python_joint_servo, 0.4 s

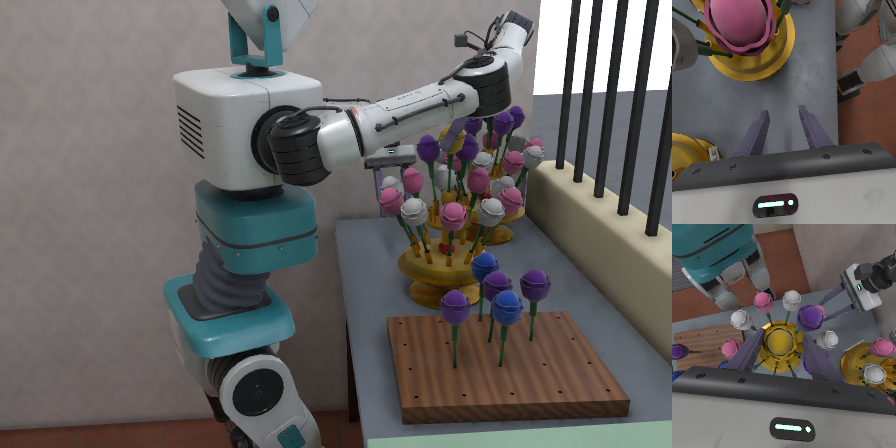R joints 104 15 -88 57 -53 103 95, 482 -35 371, -34 31 -89, 70 71 -2, 70. L joints 68 47 -73 88 98 -81 -69, 479 179 142, -11 -40 -91, -96 27 -1, 54. Torso joints 374. Base. Camera -320 -1118 704, 41 84 -36, 89 -45 -3
right.servo_j([1.819, 0.263, -1.533, 1.003, -0.928, 1.793, 1.657])
right.gripper.move(0.070)
left.servo_j([1.188, 0.825, -1.269, 1.541, 1.711, -1.408, -1.201])
left.gripper.move(0.054)
torso.move(0.374)
base.move(0.000, 0.000, 0.000)

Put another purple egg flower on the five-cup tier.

right.servo_j([1.860, 0.237, -1.518, 0.943, -0.910, 1.846, 1.658])
